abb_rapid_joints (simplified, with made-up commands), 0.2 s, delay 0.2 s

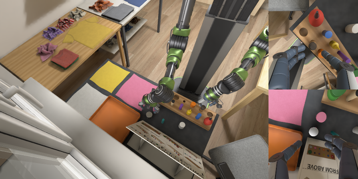R joints -8 17 75 -40 -88 -95, 582 -220 134, 1 0 -100, -23 97 0, 62, tips 0 -40 145, 12 39 147, -12 39 146. L joints -17 -16 111 23 -63 140, 391 86 128, 0 2 -100, 61 -79 -2, 43, tips 0 31 145, 12 -30 146, -12 -30 147. Torso joints 730. Base. Camera 933 -79 1000, -43 -29 -85, -46 88 -7
T_ROB_R: MoveAbsJ [-8.2,16.7,75.4,-39.9,-88.0,-94.9], v10, fine, tool0;
T_ROB_R: g_MoveTo 61.6;
T_ROB_R: Set_thumb [0.0,-39.9,145.1];
T_ROB_R: Set_index [11.5,38.8,146.7];
T_ROB_R: Set_middle [-11.5,38.8,146.4];
T_ROB_L: MoveAbsJ [-17.5,-15.7,110.7,23.2,-63.2,140.1], v10, fine, tool0;
T_ROB_L: g_MoveTo 43.3;
T_ROB_L: Set_thumb [0.0,30.7,145.4];
T_ROB_L: Set_index [11.5,-29.6,146.5];
T_ROB_L: Set_middle [-11.5,-29.8,146.6];
Set_torso [730.1];
Set_base [0.0,0.0,0.0];

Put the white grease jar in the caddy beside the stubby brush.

T_ROB_R: MoveAbsJ [-8.2,16.8,75.3,-39.9,-88.0,-94.9], v10, fine, tool0;
T_ROB_R: g_MoveTo 61.7;
T_ROB_R: Set_thumb [0.0,-40.2,145.1];
T_ROB_R: Set_index [11.5,39.4,146.6];
T_ROB_R: Set_middle [-11.5,39.2,146.4];
T_ROB_L: MoveAbsJ [-18.1,-13.4,109.0,22.7,-63.5,141.1], v50, fine, tool0;
T_ROB_L: g_MoveTo 53.1;
T_ROB_L: Set_thumb [0.0,35.7,145.4];
T_ROB_L: Set_index [11.5,-34.6,146.5];
T_ROB_L: Set_middle [-11.5,-34.8,146.6];
